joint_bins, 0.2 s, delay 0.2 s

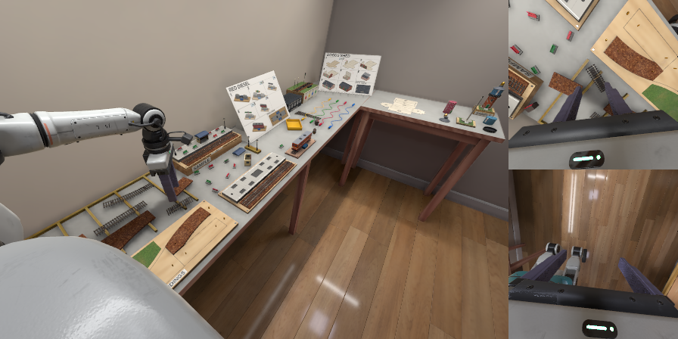R joints -9 135 34 111 139 -90 38, 345 -274 377, 0 0 -100, 0 -100 0, 128. L joints 93 89 -106 90 -90 77 -40, 368 561 67, 0 -1 -100, -67 -74 1, 57. Torso joints 322. Base. Head 37 39. Camera 138 52 554, 62 47 -63, 60 -80 0

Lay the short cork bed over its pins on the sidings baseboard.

128 128 129 128 128 127 128 255 149 122 104 110 136 124 175 112 127 128 128 128 128 128
